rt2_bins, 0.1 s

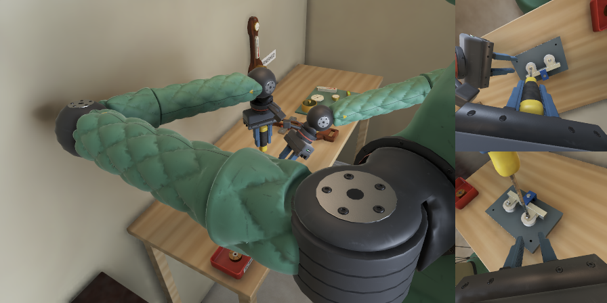R 637 -135 71, 19 64 -74, 96 -28 0, 30. L 655 -73 196, 0 1 -100, 22 98 1, 29. Camera -56 457 848, 69 -38 -61, -55 -83 -10

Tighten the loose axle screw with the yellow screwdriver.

0 128 128 128 128 128 128 186 128 128 128 127 128 169 255
